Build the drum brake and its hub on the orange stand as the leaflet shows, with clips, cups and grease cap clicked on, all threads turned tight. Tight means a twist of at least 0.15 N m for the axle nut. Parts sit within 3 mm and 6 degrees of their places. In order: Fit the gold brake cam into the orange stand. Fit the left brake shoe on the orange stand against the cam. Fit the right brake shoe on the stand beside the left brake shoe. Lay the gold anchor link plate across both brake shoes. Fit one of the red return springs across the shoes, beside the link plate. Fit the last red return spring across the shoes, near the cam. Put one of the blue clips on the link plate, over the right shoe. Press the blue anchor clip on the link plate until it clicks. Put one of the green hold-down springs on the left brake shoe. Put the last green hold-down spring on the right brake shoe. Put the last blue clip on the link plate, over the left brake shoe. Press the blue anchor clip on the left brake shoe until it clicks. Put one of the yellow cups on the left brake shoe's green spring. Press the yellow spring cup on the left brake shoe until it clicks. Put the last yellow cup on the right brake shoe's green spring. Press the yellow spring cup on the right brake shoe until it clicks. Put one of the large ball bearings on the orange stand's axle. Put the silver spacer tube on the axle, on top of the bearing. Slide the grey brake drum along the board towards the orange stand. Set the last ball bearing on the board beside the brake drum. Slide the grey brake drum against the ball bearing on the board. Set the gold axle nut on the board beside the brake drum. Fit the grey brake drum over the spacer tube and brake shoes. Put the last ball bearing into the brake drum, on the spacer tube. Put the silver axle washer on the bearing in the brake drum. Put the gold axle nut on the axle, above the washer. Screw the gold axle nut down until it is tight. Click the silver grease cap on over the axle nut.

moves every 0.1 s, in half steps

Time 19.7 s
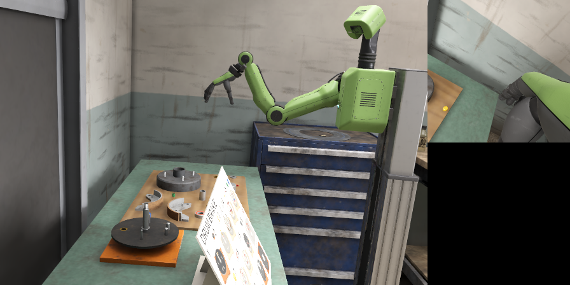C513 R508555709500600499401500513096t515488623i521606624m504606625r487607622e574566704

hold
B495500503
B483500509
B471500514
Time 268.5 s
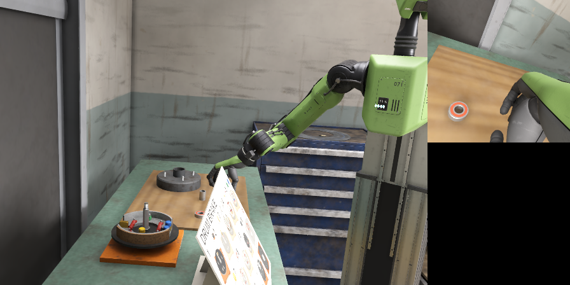C513 R515617581488599491411493545016t517525606i517568608m507543574r490540566e574575643

R596540537496480491500
R572544525496476491500
R544542515497476493500
R521528505498486494500
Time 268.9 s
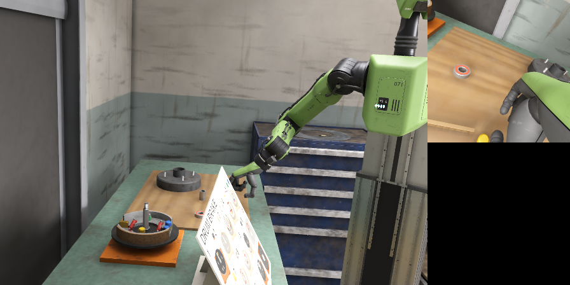C513 R530625587494599487405498531016t517525606i517568608m507543574r490540566e580567657

R508512499
R504504499
hold
hold
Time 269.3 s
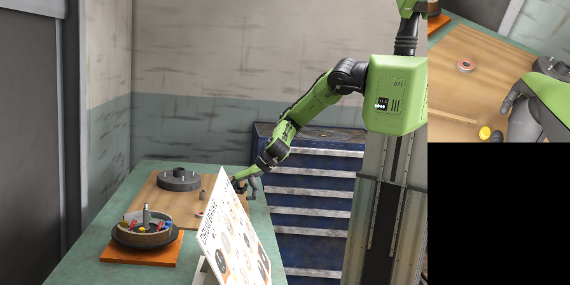C513 R532627588496599486404500528016t517525606i517568608m507543574r490540566e581567657

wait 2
R501500502
hold
R500500500
hold
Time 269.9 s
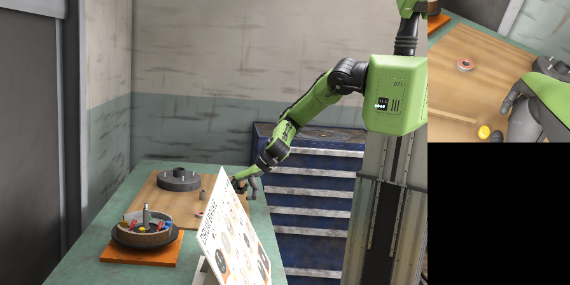C513 R532627588496599486404500528016t517525606i517568608m507543574r490540566e581567658

hold
R500512496500482500500
R499526492500466500500
R500532489500464500500
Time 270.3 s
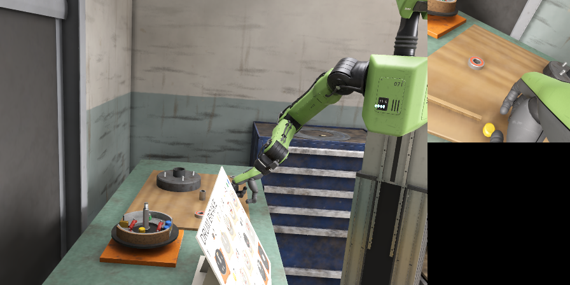C513 R532631587498599486401500512016t517525606i517568608m507543574r490540566e582566659

R500534489500468500500
R501532491500476500500
R501526497500482500500
R500514500
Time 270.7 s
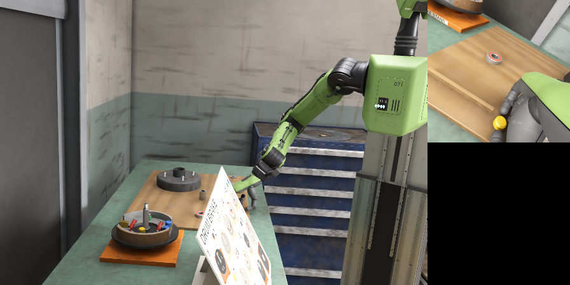C513 R532637585501599486400500496016t517525606i517568608m507543574r490540566e584567659

hold
hold
R500500500500500500500t501504501i500496501
hold
Rt501504500i501495500
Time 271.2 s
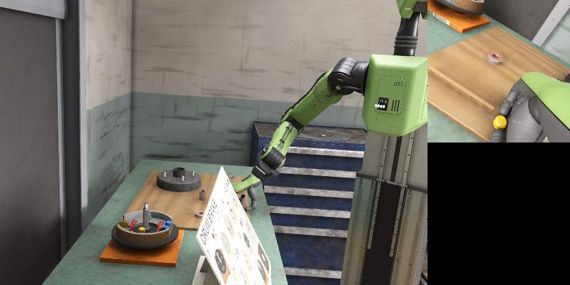C513 R532637585501599486400500495012t517528606i517565608m507543574r490540566e584567659

Ri501495500
Rt500502500
Rt500502500
Rt500503500
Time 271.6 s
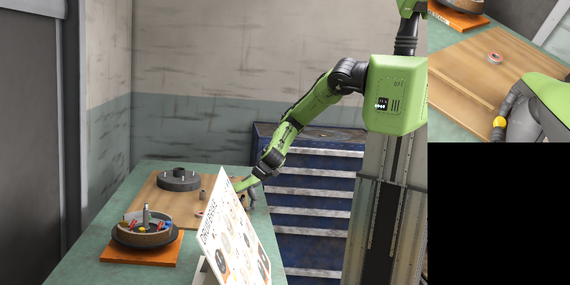C513 R532637585501599486400500495007t517530606i518561608m507543574r490540566e584567659

Rt500502499i500496498m500500499
Rt501508496i502490495m500500497r500500498
Rt501512494i502487493r500500497
Rt501509496i502490495m500500497
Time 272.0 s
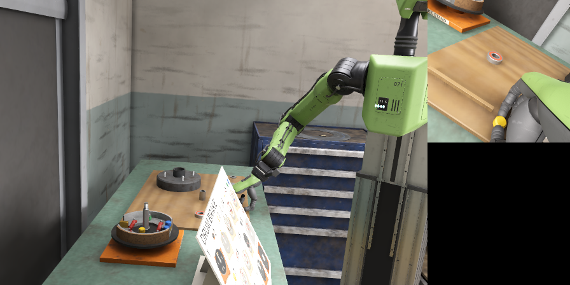C513 R532637586501599486400500495005t517532606i518560607m507543572r490540564e584567659

Rt501506497i502492497m500500497r500500497
Rt501502499i501496499m500500497r500500497
Rt500501499m500500497
Rt500500499i500497499r500501498
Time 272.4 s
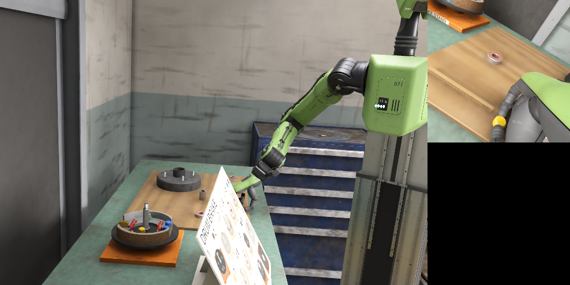C513 R532637585501599486400500495005t518532606i519560608m507543568r490540560e584567659

R500498500r499501500
R500484500500502500500m500500501
R497464497499508503500r500500501
R473448487500524506500
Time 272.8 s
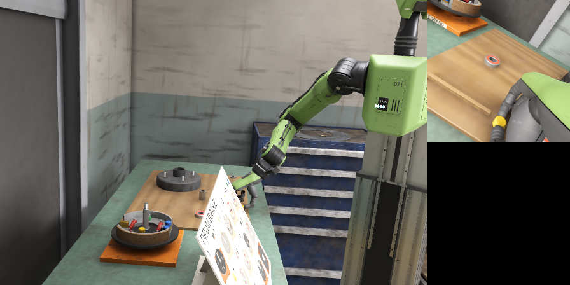C513 R532634585499599486400499498006t518531606i518560608m507543568r490541560e582564660

R446442478504538509500
R418452468504536511500
R396468459504528509500
R389480453504520505500
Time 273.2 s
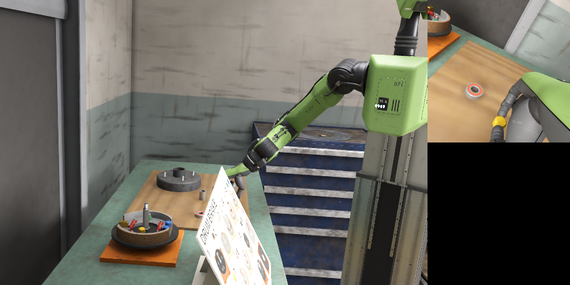C513 R515624579490599489403492522006t518531606i518560608m507543568r490541560e576574646

R390484449503512501500t500502499i500496498
R393486441m500501499r500500499
R397488435499500498500
R402488427499496496500m500500498r500501499
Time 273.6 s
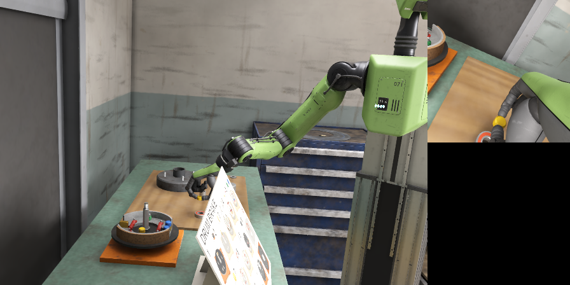C513 R492622566490599491404493528006t518532606i518560608m507544568r490541560e567582622

R410486419499490496500
R420480411497484497500
R428476406497482497500i501497499m500500501
R440472401497478497500t499501500r500499501
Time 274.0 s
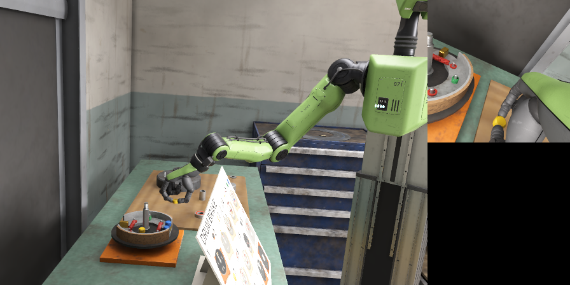C513 R474618546496599488402498518005t518532606i518560608m507544566r490542559e557578597

R452470401497476497500m500500502
R467472416497480499500
R479476437498484501500t500500499r500500501
R489486466498490501500i500498499m500500501r500500502
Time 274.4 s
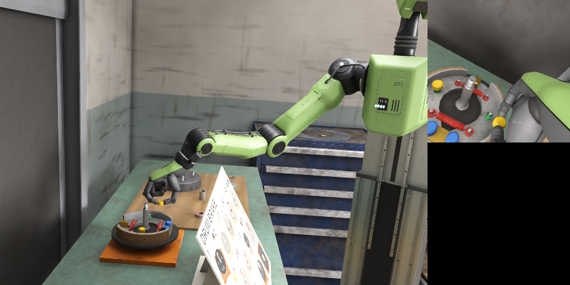C513 R467612528500599486400500503006t517531607i519560608m507544568r490541560e551569579

Rt500500499m500500502
hold
Rt500502499i500497498
R496500506m500500499r500500499
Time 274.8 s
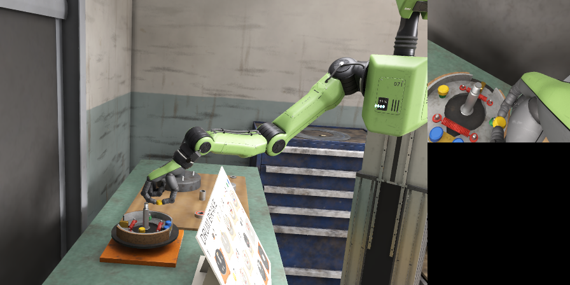C513 R466611527500599486400500502006t517531606i518560608m507544570r490541562e551568578

R476500527501508502500
R458500551501514502500
R453500555499514503500
R463500547499512503500
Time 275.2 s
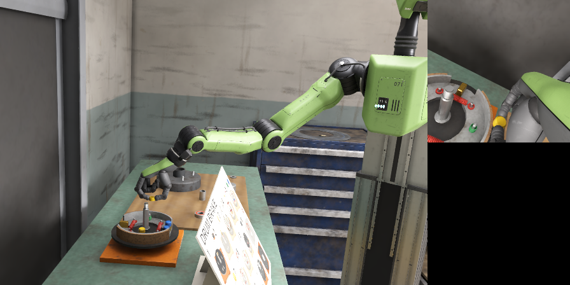C513 R459612535497599486401498510005t517532606i518560608m507544569r490541561e547565580

R481498527
hold
R501498502500500500500
hold
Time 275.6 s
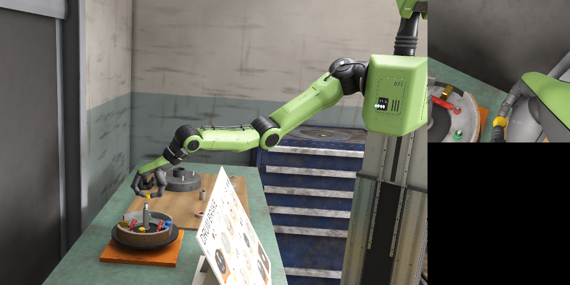C513 R456612538496599486401498513005t517532606i518560608m507544569r490541561e546564581

B500500501
R500500500500500500500 B500500509
B500500521
B500500527
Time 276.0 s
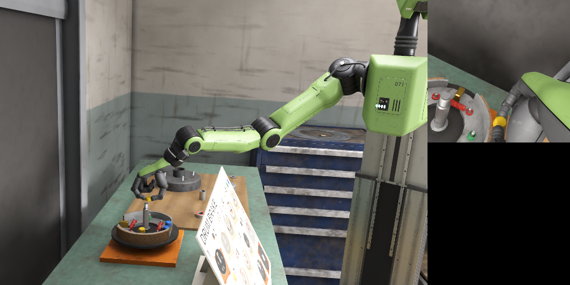C513 R458612531497599486400498509005t517532606i518560608m507544569r490541561e546564578

R503498497 B500500518
R501498502
R500500504
hold
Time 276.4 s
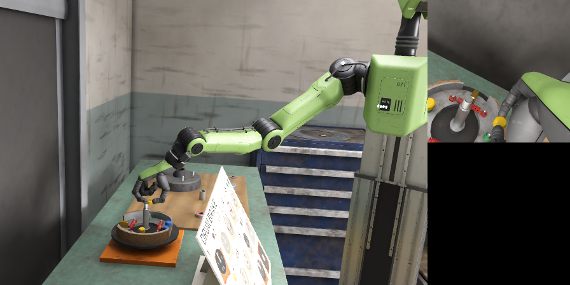C513 R459612527497599486400498507005t517532606i518560608m507544569r490541561e546564575

hold
hold
hold
hold
